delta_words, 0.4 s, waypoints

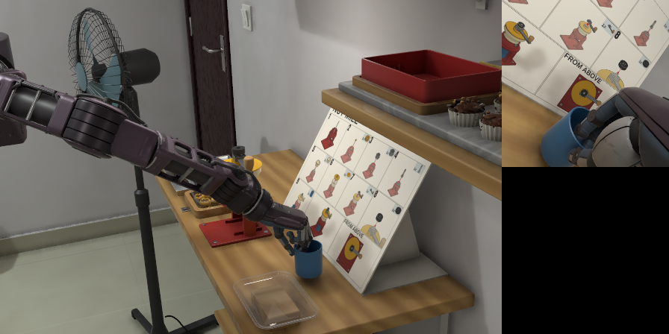R 57 596 1089, 17 98 1, 98 -17 7, 0, tips 13 30 104, 21 42 105, 5 42 105, -8 34 52, -17 33 47. Base. Camera 666, -2 36 93, 100 6 0

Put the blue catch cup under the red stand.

R left 45 up 31 away 11 ccw 6t502516494i497491496m499492496r500500497l500500498 B500500499
